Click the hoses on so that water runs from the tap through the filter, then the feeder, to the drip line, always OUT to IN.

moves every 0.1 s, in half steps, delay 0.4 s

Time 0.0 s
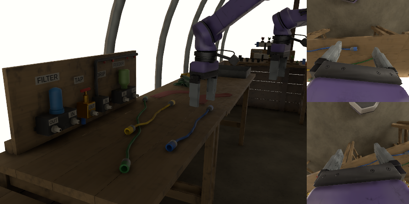C515 R624545519500600500436500423094e705483539 L540556462500600500436500423094e580466397

hold
B503500501
B510500503
B521500506
B532500509
B542500512
B551501514
B558501516
B564501517
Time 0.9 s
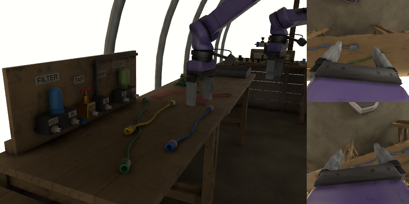C515 R619545522499600500437500422094e701483542 L536555463500600500437500422094e577466399

B568501517
B571501519
B572501519
B570501519
B567501518
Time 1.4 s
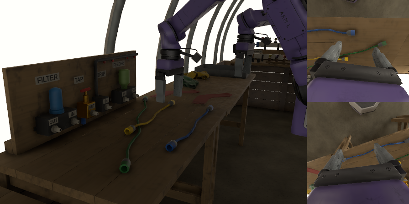C515 R591545537500600500441500419094e674483560 L511556474500600500441500419094e558466411

B563501517
B557501515
B549501513
B540501510
B530500508
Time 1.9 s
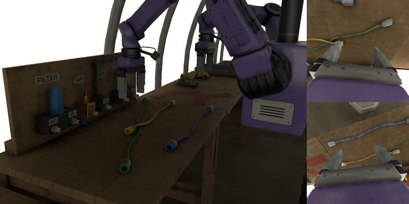C515 R555545554500600500447500415094e636483582 L479556486500600500447500415094e530466425

B520500504
hold
hold
hold
hold
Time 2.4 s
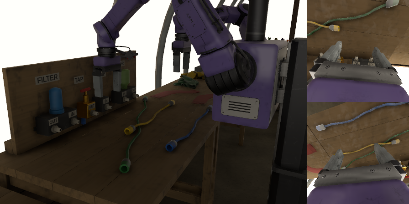C515 R532546562500600500450500413094e610483595 L459556492500600500450500413094e511466434

hold
hold
R489512521504488499460 L500512506491514499460
R482526541509472496460 L504522511480528499460
R472546571516454492463 L508538521469548497476
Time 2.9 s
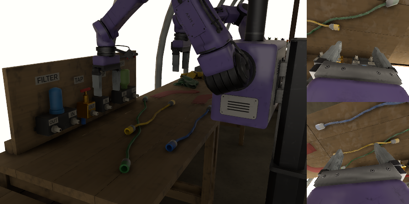C515 R532545562500600500451500413094e608483596 L459556491500600500450500413094e510466435

R464562595518440486500 L508552531460560496500
R461576611521430481500e450544526 L510560541455570494500
R466582618524426478500e450552526 L513564544452574493500
R474586622524422474500e452554525 L521566548453576490500
R482588620525422469500e450556521 L525566553454576488500
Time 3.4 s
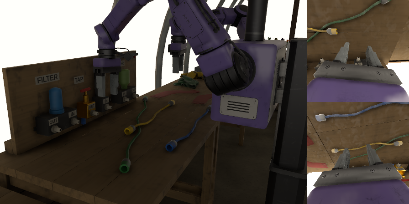C515 R530548567501600504460504408052e606484597 L460558493500600493441494419052e508467440

R488590620522420464500e454556520 L530566557458576486500
R494590618523422459500e455558517 L532568561459574484500
R502590615521422453500 L537568563464572484500
R506586611518424452500 L542566565466570483500
R513584606517426449500 L549564565468568483500e504580571
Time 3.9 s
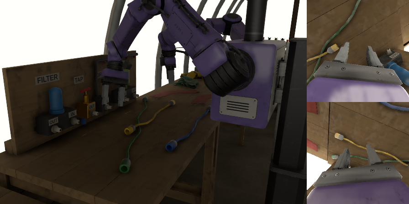C515 R523565591511597522514521403052e597493602 L462572502494592461409479465052e504477460

R517580600514428447500 L552560563469564482500e494586556
R519572589512436448500 L550554558474558482500e486584542
R519562576509444451500 L545548551479548485500e489576532
R515544554507460463500 L533534536485536489500e492558523
R512528536505472474500 L524522523491522493500e493542516
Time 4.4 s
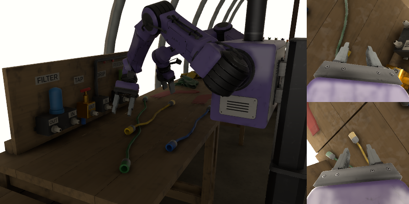C515 R524582613524587542565518426052e589504604 L470584514481582446402488516052e504491477

R505514519 L513512512e493524505
R503506507
L503502501500502500500
L500500500
hold
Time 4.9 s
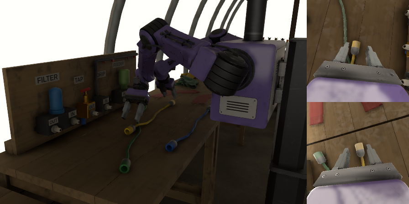C515 R527592625531578555587501450052e584512605 L477592523473577442409500542052e502505484

hold
R502502493500494500500 L497502497500502500492
R502508489502490499500 L495508491500506500500
R503522492502490499500 L493522488
R506534500 L492534486
R507542506 L492542486
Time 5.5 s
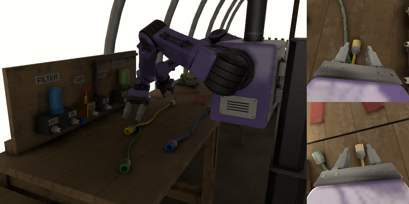C515 R527592626531577556588500452052e584512605 L478592523472577442410500544052e502506484

R506542510e500526504 L494542490
R504538511 L495538491
R504532509 L496532491
R503522507 L497522493
R503514503500500500460 L498514494501500502460
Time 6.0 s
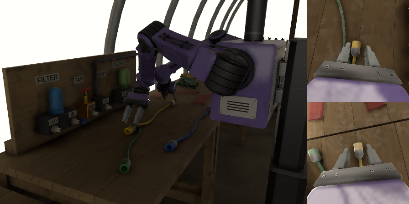C515 R528597625529576558590500456052e584514606 L477596521470576443411500546044e501507483

R501506502500500500460 L499506498501500502460
R500502500500500500460 L500502500500500500461
R500500500500500500490
R500496500500500500490 L500496500
R500470500500500500490 L500470500
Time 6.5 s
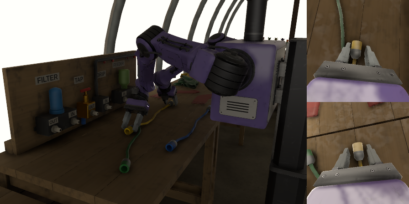C515 R528602627529576558590500456046e584517606 L476602519470576443411500546039e500511484

R499436496500496500500 L499436498500502500500
R486396482498482501500e533454502 L492396497501516502500e497424465
R472372461500466500500e537448501 L485374489500532500500
R446378427500450500500e517452494 L474380482500550500500
R424402398502440499500e490456485 L462402474500560500500
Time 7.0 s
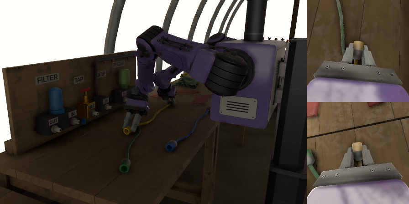C515 R528602627529576558590500456028e584517606 L476602519470576443411500546028e500510483

R406434373500434500500e462470478 L452434465500566500500
R397460362500432500500e442480473 L444460461500566500500
R391480356500432500500e430492469 L440480457500566500500
R389492352500432500500e422500464 L439490457500566500500
R387498351500434500500e414506456 L439496457500564500500
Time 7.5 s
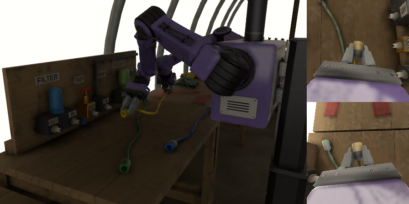C515 R522582619515577563597500477028e588508606 L473582517459577451423500564028e498495474

R386500349498436501500e416512453 L437498460500564500500
R384502350498438501500e416516449 L438500462501562502500
R383502352498438501500e416522444 L438500466501560502500
R381502353498440501500e419526439 L439500470501558502500
R381502353498440501500e422532436 L440500472500558500500
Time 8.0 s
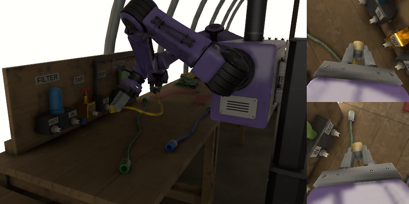C515 R502576592487576564598499521028e575506599 L461577509442577473457500591028e489490453

R379504354498440501500e424538431 L439502474500558500500
R379506354499440503500e430542429 L439506476500560500500
R380520356499440503500e432550423 L440518478501560502500
R385536362499440503500e438556423 L444534483501558502500
R399554378499448503500e449560428 L453552490501550502500
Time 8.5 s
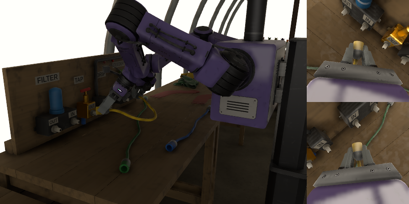C515 R482577566466577555584499554028e559510588 L450577504436577495492500600028e483495430

R416564399499458503500e456560431 L467562498501540502500
R443560430498472501500e472548449 L482556505500526500500
R466546457e482534464 L495542510
Re491522482 L502524510500506500500
R495512491
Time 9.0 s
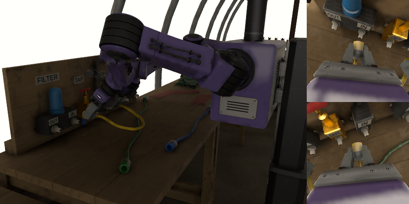C515 R459580539448577537557499582028e546519573 L439580499439577520530500595028e482505411

hold
hold
hold
hold
R494500507501502502500 L495500504
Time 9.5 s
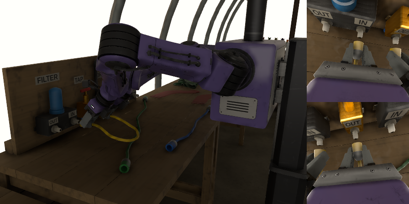C515 R450589527443577528544500590028e542525566 L436589500442577529544500590028e480509411

R487498509 L488500507
R481498512 L480500510
R477498513 L475500512
R475498514 L475500512
R477498513 L476498511501500502500
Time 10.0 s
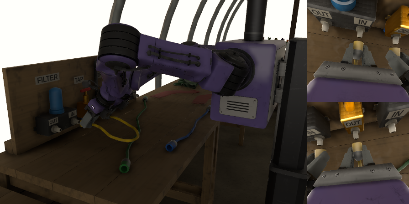C515 R449589527442577529544500590028e541526566 L436589501442577529544500590028e480510411

R484498508 L484498508
R491500504
hold
hold
hold
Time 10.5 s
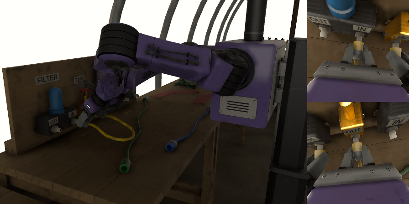C515 R445589530442576529545500590028e541526564 L431589503442576529544500590028e480509414

hold
R490502506 L490502506
R479502512 L478502510
R468502517 L468502517
R461502521 L460502520
R459502520e495518482 L457502521
R459502522e494518483 L459502520
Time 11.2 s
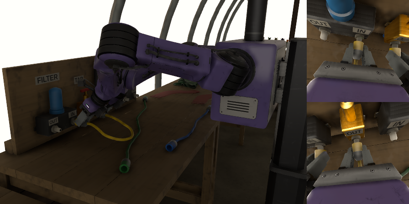C515 R444589530442576529544500590028e541526564 L431589503442576529544500590028e479509414

R459502520e498514488 L457504521
R466502517e497502493 L460504518
R476502511e500494500 L475502512
R490502506e502494510 L489502504
R498502501 L498502501
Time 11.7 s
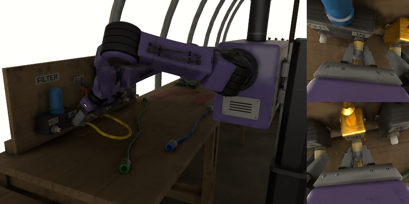C515 R441589531444578529545499589028e540529560 L428589504443577528544500590028e479509418

R506502498 L506502498
R506502500 L506502498
R506502500 L506502498
hold
hold
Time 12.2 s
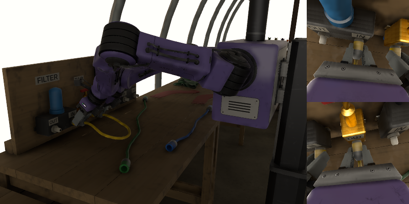C515 R441589531443577529545499589028e540528561 L428589505443577528544500590028e479509417

hold
R503502501499502498524 L502502499499500498524
R501502502 L502502499
R502502499
R504494499500500500500 L503496497
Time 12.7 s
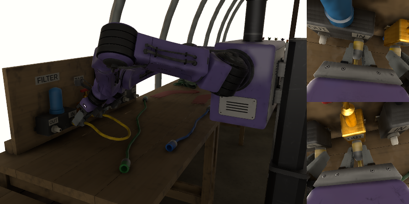C515 R441589531442576529544500590028e540527563 L428589505441576529544500590028e479509416

R523476498500500500500 L513476484500498500500
R543454505500504500500 L528454466500492500500
R566436526500512500500e526450556 L546436448500474500500
R576432552500522500500e533448564 L558430435500452500500e521462466
R575442583500530500500e540454570 L564442432500436500500e518456491
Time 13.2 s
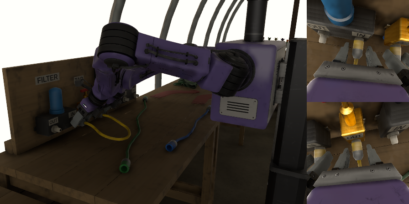C515 R442589531442576529545500589052e540528562 L428589504442576529544500590052e479509416

R566458610500534500500e544462571 L565456434498426501500e512456515
R562474633499536498500e552470574 L563474435498422501500
R562484645499538498500e557480576 L564484432498420501500
R569492656500538500500e564482578 L564492428498420501500
R575496662500538500500e574488581 L565494424498422501500
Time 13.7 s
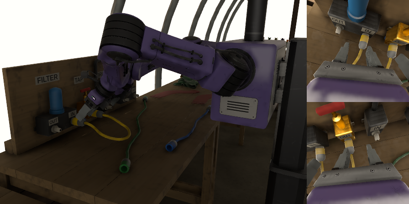C515 R452579537445576534552500585052e545519572 L436579495438576518527499596052e483503410

R581500666500538500500e582488580 L565496419498422501500
R584500667500536500500e587492576 L565498417498424501500
R586500666499536498500e589494569 L565498417498424501500
R586500666499536498500e591500564 L567500418497424499500
R584500667500536500500e590502555 L569500418499424498500
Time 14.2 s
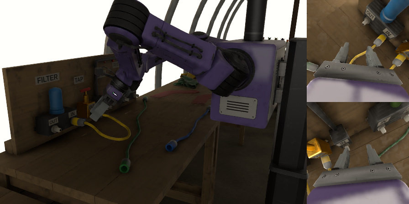C515 R465576564454576546571500571052e556515587 L448576482437576486477499597052e485495416

R581502666500534500500e587504548 L570500420499422498500
R577504667500536500500e580510540 L570500420500422500500
R573508667500536500500e568514532 L570506421498422501500
R562524667500536500500e550522524 L568524427498422501500
R549546661500536500500e525528514 L566544432497422499500
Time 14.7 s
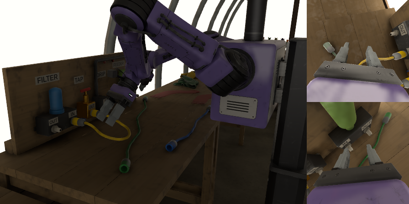C515 R480576595466577555585501552052e573514600 L461576467452576458434500575052e488487421

R529566641502532499500e495536504 L555564442499430498500
R508574615502526499500e473540496 L543574456499442498500
R495566575502516499500 L526566473500462500500
R490548540 L516550485
R491528516 L506528493
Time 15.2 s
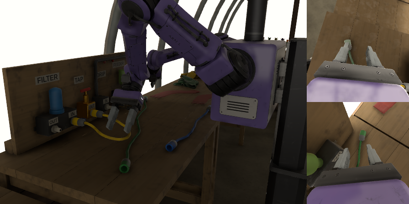C515 R492577624478577560594501533052e585517607 L472577454475577441408499538052e492482422

L504514499500496500500
R498504501500500500500 L502504499
R499502498
hold
hold
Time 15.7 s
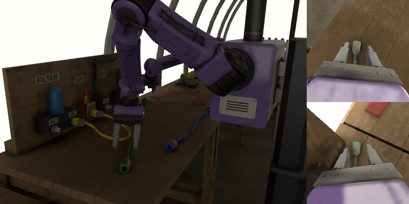C515 R494590643487577563598500520052e581523606 L479589447494576436400500508052e488486425

R490518508500500500497 L500520494
R483534517500498500500 L499538487502498499500
R482542520 L498546484
R483540517 L497540486
R489536515 L498536488
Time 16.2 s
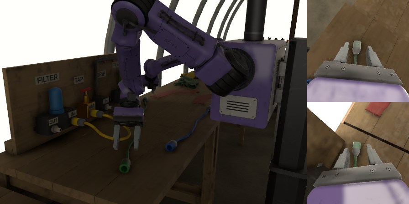C515 R493591643487577563598500520052e581523605 L479590447495576436400500507052e488487425

R492534514 L500534489
R494532513 L502534489
R495530510 L501532491
R496522506 L500522494
R499514503500500500460 L499514496500498500460
